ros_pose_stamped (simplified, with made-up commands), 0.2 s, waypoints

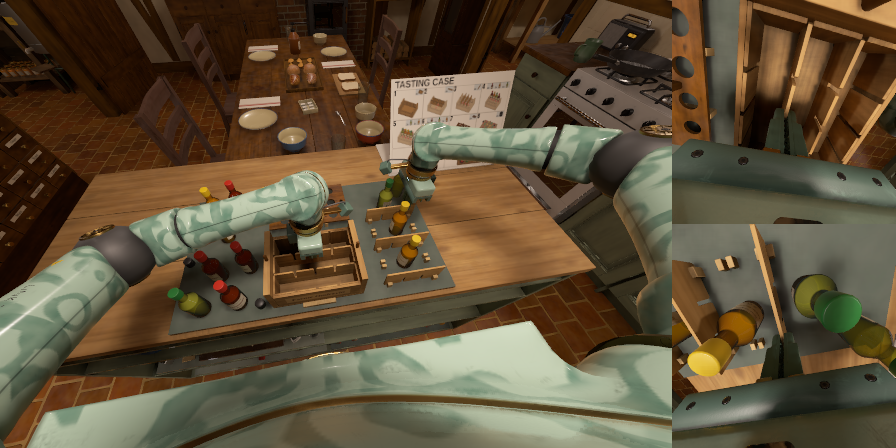R 493 -279 73, 0 1 -100, 100 1 0, 3. L 380 4 76, 0 0 -100, -100 0 0, 3. Base. Camera 109 -12 574, 57 -9 -82, -16 -99 0
right_pose: {position: {x: 0.4927, y: -0.2793, z: 0.0728}, orientation: {x: -0.705, y: -0.709, z: -0.004, w: 0.006}}
right_gripper: {position: 0.0027}
left_pose: {position: {x: 0.3801, y: 0.0039, z: 0.0763}, orientation: {x: -0.707, y: 0.707, z: 0.001, w: 0.002}}
left_gripper: {position: 0.0030}
base: {forward: 0.0000, left: 0.0000, turn_left: 0.000}

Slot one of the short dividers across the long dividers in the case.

right_pose: {position: {x: 0.4925, y: -0.2794, z: 0.0753}, orientation: {x: -0.705, y: -0.709, z: -0.004, w: 0.006}}
right_gripper: {position: 0.0000}
left_pose: {position: {x: 0.3800, y: 0.0038, z: 0.0761}, orientation: {x: -0.706, y: 0.708, z: 0.002, w: 0.002}}
left_gripper: {position: 0.0000}
base: {forward: 0.0000, left: -0.0002, turn_left: 0.000}
